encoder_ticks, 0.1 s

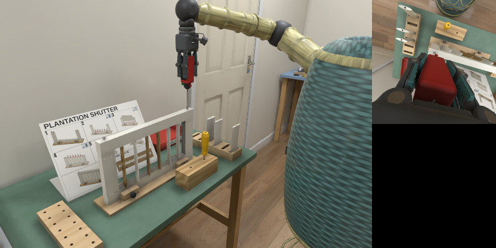R joints 113 51 88 111 109 101 -107, 652 -208 417, 0 -2 -100, 19 98 -2, 42. Torso joints 628. Base. Camera 113 673 623, 48 -78 -39, -85 -53 0
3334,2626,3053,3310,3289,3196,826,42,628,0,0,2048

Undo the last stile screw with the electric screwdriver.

3328,2627,3051,3311,3290,3191,824,32,628,0,0,2048
